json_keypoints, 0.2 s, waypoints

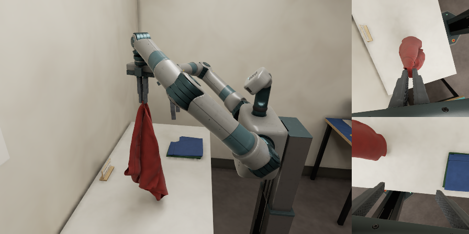R 469 -256 1277, -10 8 -99, -9 -99 -7, 122. L 592 49 1472, 0 0 -100, -98 20 0, 10. Base. Camera 347 1053 1869, 8 -90 -42, -99 -10 3
{"right": {"points": [480.6, -265.4, 1396.0, 474.9, -185.5, 1281.9, 462.2, -326.6, 1272.0]}, "left": {"points": [591.7, 48.3, 1591.5, 576.7, 51.5, 1471.5, 606.6, 45.5, 1471.5]}, "base": [0.0, 0.0, 0.000]}

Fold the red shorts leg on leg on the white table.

{"right": {"points": [502.8, -274.8, 1381.4, 492.8, -189.1, 1273.8, 468.0, -321.6, 1256.4]}, "left": {"points": [583.2, 45.3, 1594.4, 571.1, 50.7, 1474.5, 595.0, 40.9, 1474.4]}}
